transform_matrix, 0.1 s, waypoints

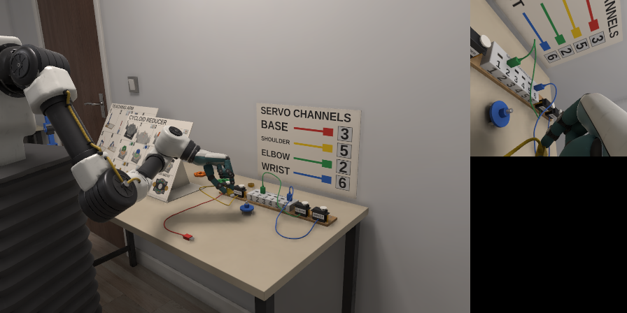R 328 -505 107, -18 -48 -86, 71 -67 22, 3, tips 15 35 124, 17 60 125, 6 45 63, -10 42 56, -22 41 51. Base. Camera -613 -915 492, 89 36 -27, 37 -93 -4
matrix: 0.680 0.711 -0.178 0.328 0.573 -0.667 -0.476 -0.505 -0.457 0.222 -0.861 0.107; gripper: 0.003; thumb: 0.015 0.035 0.124; index: 0.017 0.060 0.125; middle: 0.006 0.045 0.063; ring: -0.010 0.042 0.056; little: -0.022 0.041 0.051
base: 0.000 0.000 0.000

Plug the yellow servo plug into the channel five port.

matrix: 0.876 0.483 0.001 0.367 0.452 -0.820 -0.350 -0.529 -0.168 0.306 -0.937 0.134; gripper: 0.000; thumb: 0.018 0.051 0.119; index: 0.019 0.044 0.120; little: -0.021 0.041 0.051
